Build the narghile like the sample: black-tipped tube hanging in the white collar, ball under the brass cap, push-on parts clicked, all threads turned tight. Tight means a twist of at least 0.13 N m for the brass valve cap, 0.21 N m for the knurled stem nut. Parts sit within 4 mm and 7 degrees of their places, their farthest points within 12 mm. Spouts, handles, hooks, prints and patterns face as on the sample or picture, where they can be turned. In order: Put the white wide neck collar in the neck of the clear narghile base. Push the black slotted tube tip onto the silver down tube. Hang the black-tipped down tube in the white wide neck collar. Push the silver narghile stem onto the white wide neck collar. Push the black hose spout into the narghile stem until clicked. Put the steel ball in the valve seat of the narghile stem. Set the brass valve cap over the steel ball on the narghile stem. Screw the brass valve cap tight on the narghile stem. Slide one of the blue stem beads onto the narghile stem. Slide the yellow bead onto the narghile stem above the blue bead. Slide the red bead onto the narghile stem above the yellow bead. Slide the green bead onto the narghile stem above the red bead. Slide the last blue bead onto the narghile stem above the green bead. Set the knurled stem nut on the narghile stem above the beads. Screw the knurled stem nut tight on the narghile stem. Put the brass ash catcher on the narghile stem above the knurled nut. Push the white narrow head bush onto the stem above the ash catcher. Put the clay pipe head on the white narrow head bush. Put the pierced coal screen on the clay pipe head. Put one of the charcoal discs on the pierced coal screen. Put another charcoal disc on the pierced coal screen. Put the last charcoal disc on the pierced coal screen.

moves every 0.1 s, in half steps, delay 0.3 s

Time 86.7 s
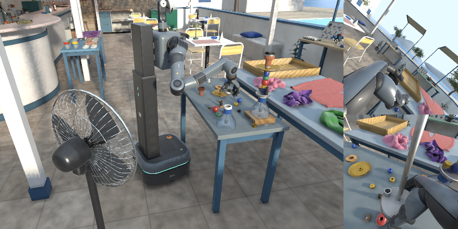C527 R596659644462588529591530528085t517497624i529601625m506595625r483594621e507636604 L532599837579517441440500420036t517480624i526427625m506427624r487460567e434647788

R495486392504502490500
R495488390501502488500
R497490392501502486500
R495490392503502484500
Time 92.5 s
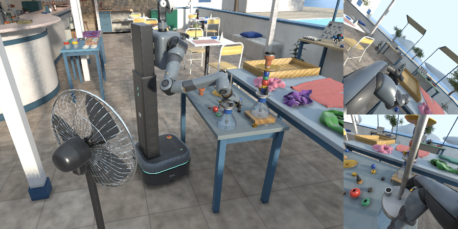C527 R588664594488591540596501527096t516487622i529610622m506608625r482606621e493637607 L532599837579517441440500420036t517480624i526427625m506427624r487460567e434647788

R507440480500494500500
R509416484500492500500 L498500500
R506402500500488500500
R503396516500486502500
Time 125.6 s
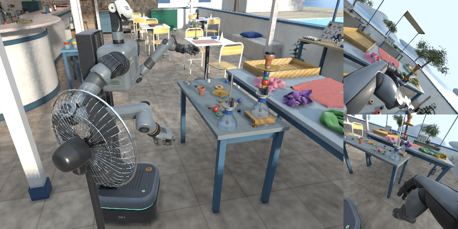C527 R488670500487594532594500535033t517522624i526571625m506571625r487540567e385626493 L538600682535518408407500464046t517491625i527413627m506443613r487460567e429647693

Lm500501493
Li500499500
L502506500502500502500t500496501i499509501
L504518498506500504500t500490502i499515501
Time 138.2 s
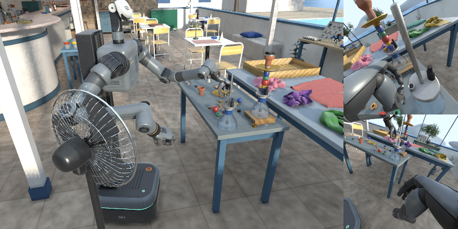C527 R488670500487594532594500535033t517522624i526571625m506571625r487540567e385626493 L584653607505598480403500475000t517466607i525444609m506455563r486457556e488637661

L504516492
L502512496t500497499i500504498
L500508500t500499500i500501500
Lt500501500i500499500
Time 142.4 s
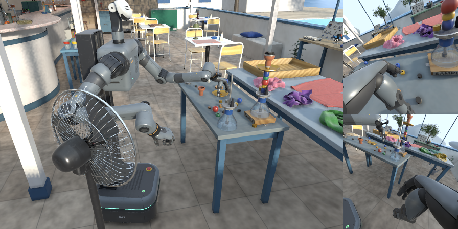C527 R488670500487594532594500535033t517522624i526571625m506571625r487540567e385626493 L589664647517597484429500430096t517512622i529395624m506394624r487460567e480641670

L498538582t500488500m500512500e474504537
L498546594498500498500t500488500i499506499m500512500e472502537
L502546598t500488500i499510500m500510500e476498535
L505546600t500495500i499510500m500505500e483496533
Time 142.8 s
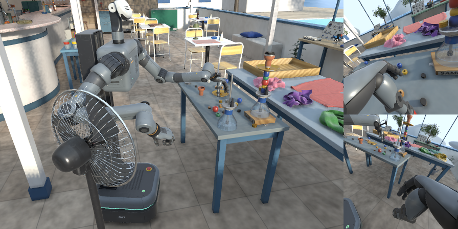C527 R488670499487594532594500535033t517522624i526571625m506571625r487540567e385626493 L589667655517597484429501430078t517502624i528408626m506406624r487460567e478641675

L506544598498500498500t500496500i500504500m500503500e489492529
L510540586t500502500i500499500m500501500
L509536572t500497500i500501500m500503500r500500499
L510530546t500499500i500502500m500501500r500501500
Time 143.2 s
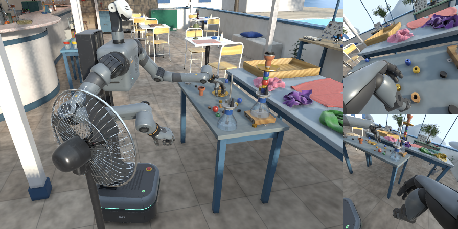C527 R488670500487594532594500535033t517522624i526571625m506571625r487540567e385626493 L589678676517597483429500430055t517489624i527417625m506419624r487460567e473641682

L509522524i500501500r500501500
L504512508t500494500i500503500m500503500r500500499
Lt500499500i500501500m500501500r500499500
Lt500495500i500503500m500502500r500499499
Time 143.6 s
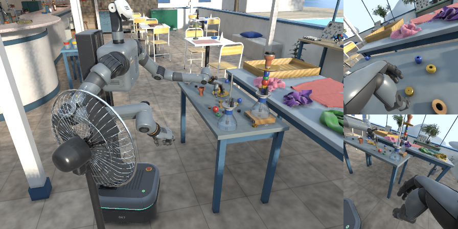C527 R488670500487594532594500535033t517522624i526571625m506571625r487540567e385626493 L591686691518597481429500430051t517488624i527418625m506421624r487460566e474638685

Lt500502500i500500499m500498500r500500501
hold
Lt500502500i500499500
hold
hold
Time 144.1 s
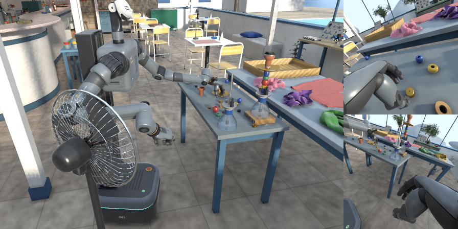C527 R488670500487594532594500535033t517522624i526571625m506571625r487540567e385626493 L592687692518597482429500430046t517484624i526421625m506422624r487460566e474638685

L506512494t500495500i500505500m500505500
L511526487
L511534485t500498500i500501500m500501500
L507532488t500493499i500503500m500503500r500500499
L504528494t500498500r500499500
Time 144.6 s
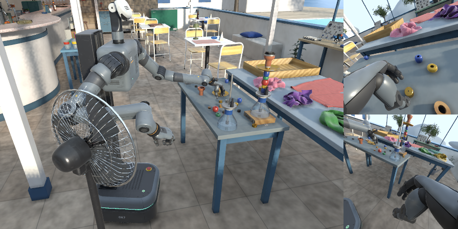C527 R488670500487594532594500535033t517522624i526571625m506571625r487540567e385626493 L593689691518597482429500430045t517484624i526422625m506423625r487460567e475638684

L500522500t500495499r500500499
L500514500t501487497i499508498m500507498r500500498
Lt500497500i500502500m500502500r500501500
Lt500491499i500506499m500505499r500500499
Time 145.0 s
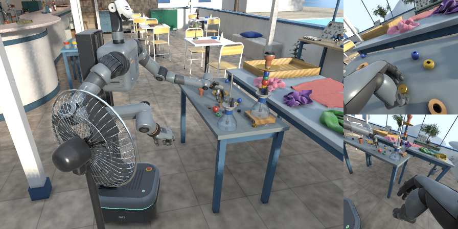C527 R488670500487594532594500535033t517522624i526571625m506571625r487540567e385626493 L594696689518597482429500430037t517479623i526426625m506426624r487459566e477639680

Lt499507502i500498501m500498501r500500502
Lm500498501r500500501
Rt500493501i501510500m500504500r500500501
Rt499474501i503529497m500519500r500502515
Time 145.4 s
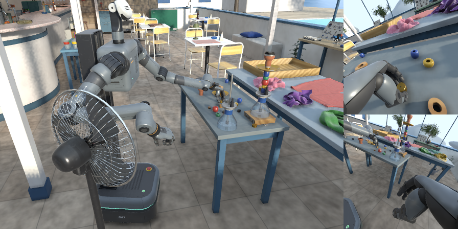C527 R488670500487594532594501535033t517522624i526571625m506571625r487540567e385626493 L594697689518597482429500430024t517472623i526431624m506431624r487460565e478639680

Rt499456494i504544491m500538495r499526541 Li500499500
Rt500453485i505547483m500547488r495562546
Rt501464482m500540485r493587521
Rt501480487i502517489
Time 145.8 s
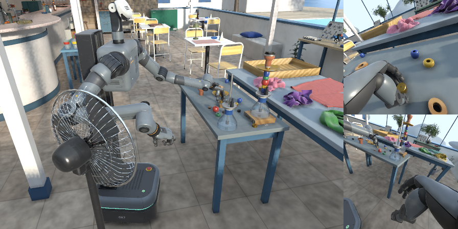C527 R488670500487594532594500535061t516507626i527589624m506581625r487540575e385626493 L594697689518597482429500430033t517478624i526429625m506428625r487460567e478639680

Rm500513492
Rr499511494
hold
Rt500498498m500501499r500502499
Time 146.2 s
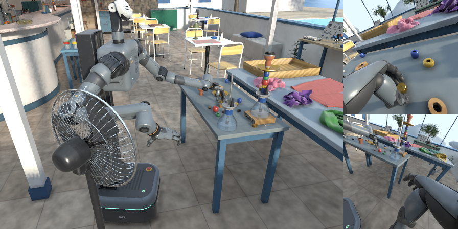C527 R488670500487594532594500535096t517471614i532628608m506627611r480624607e385626493 L594697689518597482429500430034t516478624i526428625m506428625r487460567e478639680

Rt500499498
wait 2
R514500507504502502500t500502501i500497502m500497502r500498502 Lt500496500i500502500m500503500
R531498519508502504500t500506506i499492507m500492507r501492507 Lt500493500i500505500m500505500
R551498532514504505500t500511509i499488510m500488510r501488510 Lm500506500
R568498543520506507500t500511508i499489509m500488509r501488509 Lt500494500i500505500m500506500
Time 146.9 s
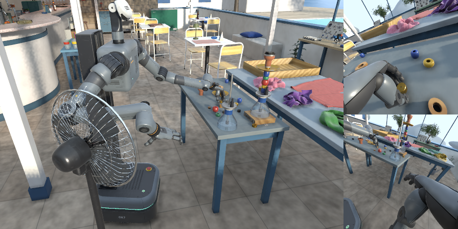C527 R488670500487594532594500535096t517463606i532630607m506631608r479631604e385626493 L594697689518597482429500430034t516478624i526428625m506428625r487460567e478639680

R578496552522508509500t500511506i499494504m500494504 Lt500495500i500505500m500506500
R581494558524508509500i499494504m500494504r501495503 Lt500500499i500505500m500500499
R581494560524508509500t500502502i500497501m500499500r500497503 Lt500497499i500501500m500502499
R581494560524510507500t499508504i499490504m500495501 Lt501487496i500504498m500506497r500500499
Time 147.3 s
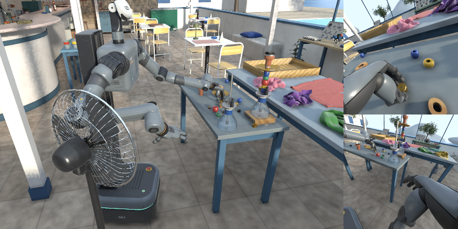C527 R498670506485589542595501533096t517472614i531619616m506621617r481620613e395629490 L594697689518597482429500430023t517472624i525433625m506433625r487460567e478639680

R581496562524510507500t500496498i500499501m500498501 Lt502477493i499508497m500510496r500500497
R579496562526510507500t500499499r500499500 L500496500t502479494
R579494562526510507500t500503500i500503499m500502500 L500480500m500510496r500500497
R579494562524510505500t500501500m500500501 L500462496498500500500i499509497r500500497
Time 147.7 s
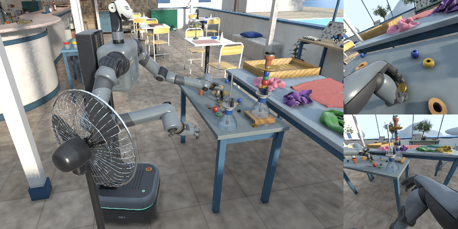C527 R516668520481579559596502527096t517479618i530613619m506616619r481615617e412636488 L594697689518597482429500430021t516472624i525435625m506435625r487460566e478639680

R579494564524510505500 L497446474496502504500m500511496r500500497
R577496563526510505500t500498499 L494436446492506508500t503480493i499510497r500500497
R579496562526512505500 L491434424492506508500t503478493r500500497
R579496562524512507500 L488438410492506508500t503475491i499511497m500512495e506500494
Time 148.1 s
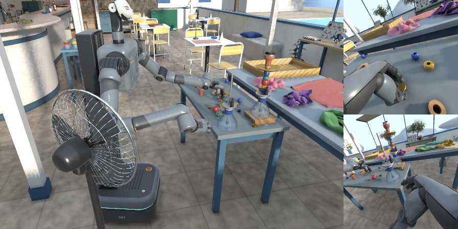C527 R534666534482564574598503521096t517482619i530613619m506615620r481614617e429642493 L594693689518597481429500430019t516470623i525435624m506435624r487460563e477639681

R579498560524512507500 L488442406492506506500t503474491i499512497m500513495r500499498e510500490
R581498560526512505500 L486444405494504506500r500499498e511502479
R581500558526514505500 L486446403i499513496e515502473
R583500558524514505500 L486446403498502502500r500499499
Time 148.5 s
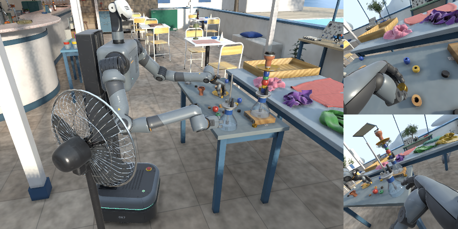C527 R551664549485547587599505515096t517480618i530613619m506614621r481614617e444646502 L592679674512596476426492433019t516470623i525435624m506435624r487460559e477639680

R583502556524514505500 L484448403
R582504552524514505500 L486446403
R572506547522514505500 L485448401502498500500r500499499
R558506541518512503500 L485448401504498498500
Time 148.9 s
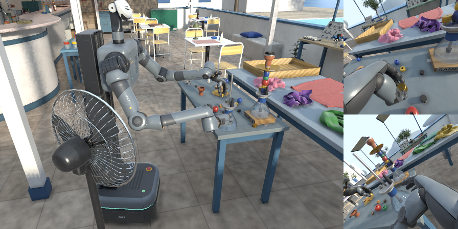C527 R570663562491529595599507508096t517480618i530613619m506614621r481614617e459646513 L588667653509596473425489435018t516470623i525435625m506435625r487459557e480639675

R535506530512510501500 L485450401506496496500
R517504523506506502500 L487454400506496494500e526486453
R507502512502504502500 L490464408506496492500e524484455
R502500504 L494474422506496494500e520484455
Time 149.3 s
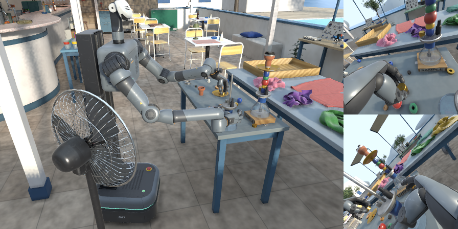C527 R586663573498512599599510501096t517480618i530613619m506614621r481614617e473641525 L585656632510596475426490434018t516470623i525435625m506435625r486458556e484639666

L499488442504496496500e514488463
L502498464504498496500
L503502484
hold
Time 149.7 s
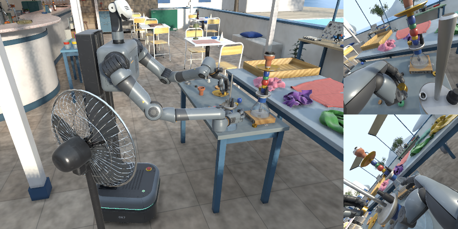C527 R588664576501509600599511498096t517480618i530613619m506614621r481614617e475640528 L583648612516597480428498431018t516470623i525435625m506435625r486457556e489636655

hold
hold
hold
hold
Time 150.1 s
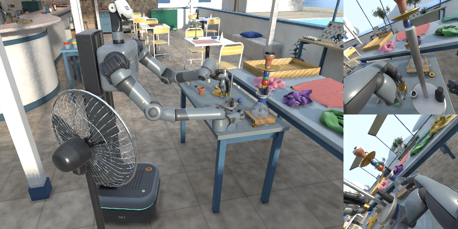C527 R588664576501509600599511498096t517480618i530613619m506614621r481614617e475640528 L584647607518597482428500430018t516470623i525435625m506435625r486457556e490635652

hold
R499498514t500504502i500496502m500496502r500496503e500500496
R497498528e500500496
R498498538i500497502e498502504
R498500544t500508503i500498501m500498501e499504512
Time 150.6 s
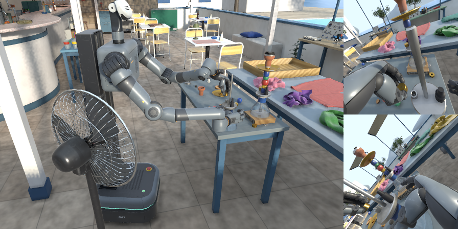C527 R588664577501509600599511498096t517480618i530613619m506614621r481614617e475640528 L584647607518597481428500430018t516470623i525435625m506435625r486457556e490635652

R498502546t500500501i500501500
R500502542t500504501i500498501m500498501r500496501
R500502534t500516503i499491503m500493501r501495501
R499500524t500504501i500496502m500495501r501494501
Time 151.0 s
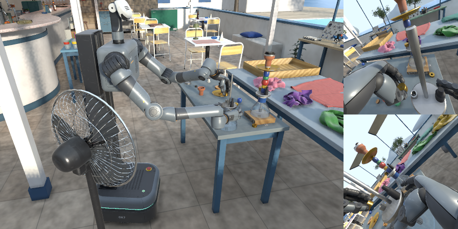C527 R588664585501509600599511498096t517486621i529609621m506610623r482610620e475641529 L583648607518597481428500430018t516470623i525435625m506435625r486457556e490635652

R501500512t500505502i499494503m500491501r501491501
R500500504t500490498i499492502m500489501r501487500
Rt500492497i500498500m500494500r501494500
Ri500504498m500495500r500495500
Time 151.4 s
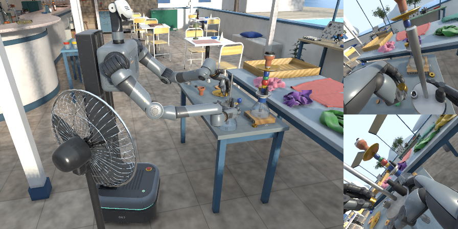C527 R588664592501509600599511498094t517494623i529605623m506605624r482605621e475641532 L584647607518597481428500430018t516470623i525435625m506435625r486457556e490635652

Rt500506502i500496501r500498500
Rt501524505i499484503m500494500
R498506498t501541504i498473504m500490500
R498512498t501541501i498474503m500489500
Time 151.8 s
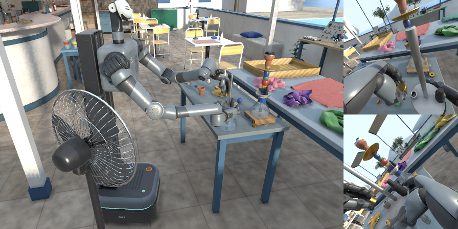C527 R588664592501509600599511498096t517486621i529605623m506596624r483595621e475641533 L584647607518597481428500430018t516470623i525435625m506435625r486457556e490635652

R498512498t501543500i498471502m500487499r500499500
R500512498498500502500i497467500m500490499r501493500
Rt501538500i498469500m500493499
Rt500536500i498471500m500495499
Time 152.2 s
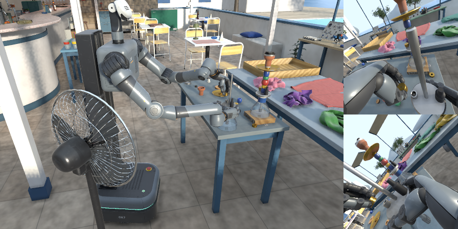C527 R587665592501509600599511498079t517498624i529601624m506586625r483594621e475641533 L583647607518597481428500430018t516470623i525435625m506435625r486457556e490635652

Rt500531501i498475501m500497499 L502502498
Rt500527502i498477502m500498500 L505504488504500504500
Rt499523502i498478502m500499500 L509506478508500506500e519476487
Rt499521502i498479502 L511512469512500505500e526468489
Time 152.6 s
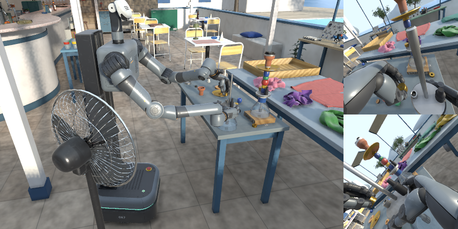C527 R587665592500509600599511499078t517497624i528600624m506584624r484587621e476641533 L583647607518597481428500430018t516470623i525435625m506435625r486457556e490635652

Rt499520502m500499500 L511518469510500504500e526470489
Ri499480502 L507520480506500502500e516480495
L504520492502500502500e506492502
Rt499520502 L502518498e500500504
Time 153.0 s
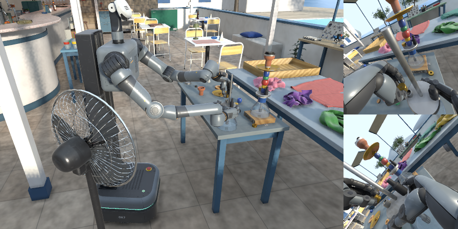C527 R587665592500509600599511499079t517497624i529600624m506585624r484587621e476640533 L585649602515598488428503430018t516470623i525435625m506435625r486457556e494630650

L502516500
L502510500
hold
hold
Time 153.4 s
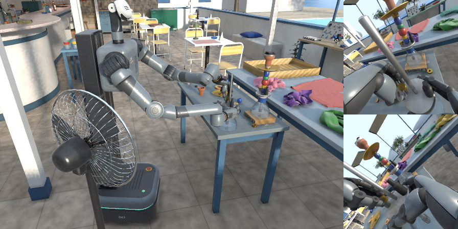C527 R587665592500509600599511499079t517497624i529600624m506585624r484587621e476641533 L585653600514598490428503430018t516470623i525435624m506435625r486457556e496628649

Rt498519502m500499500 L502506502500528500500
L502506502500558500500
L502506504498574500500
L504506504498580500500e487502575
L504504504500582500500
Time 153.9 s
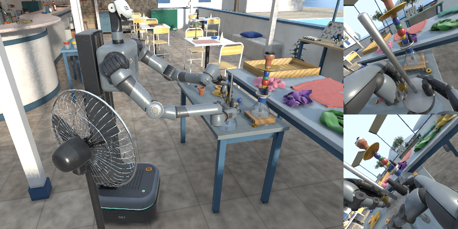C527 R587665592500509600599511499079t517497624i529600624m506585624r484587621e476641533 L585653600514598489423503436018t516470624i525435624m506435625r486457556e495629652

L504504504500580500500
L504504504500576500500
L504504502500568500500t503481494i499510497m500510497
Ri499479502 L504504502498542500500t501493498i500503499m500503499
